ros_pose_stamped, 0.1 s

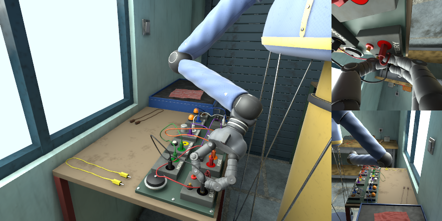R 445 143 58, 59 38 -71, -67 72 -17, 0, tips 0 -9 159, 15 -2 157, -15 18 162. Base. Camera 600 581 453, -10 -93 -36, -99 10 1
pose: {position: {x: 0.4448, y: 0.1427, z: 0.0584}, orientation: {x: -0.367, y: 0.849, z: 0.061, w: 0.376}}
gripper: {position: 0.0000}
thumb: {thumb_x: 0.0000, thumb_y: -0.0095, thumb_z: 0.1588}
index: {index_x: 0.0152, index_y: -0.0016, index_z: 0.1575}
middle: {middle_x: -0.0152, middle_y: 0.0179, middle_z: 0.1625}
base: {forward: 0.0000, left: 0.0000, turn_left: 0.000}

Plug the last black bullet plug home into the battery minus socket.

pose: {position: {x: 0.4442, y: 0.1427, z: 0.0543}, orientation: {x: -0.369, y: 0.852, z: 0.060, w: 0.366}}
thumb: {thumb_x: 0.0000, thumb_y: 0.0108, thumb_z: 0.1434}
index: {index_x: 0.0152, index_y: -0.0120, index_z: 0.1496}
middle: {middle_x: -0.0152, middle_y: -0.0058, middle_z: 0.1489}
base: {forward: 0.0000, left: -0.0001, turn_left: 0.000}
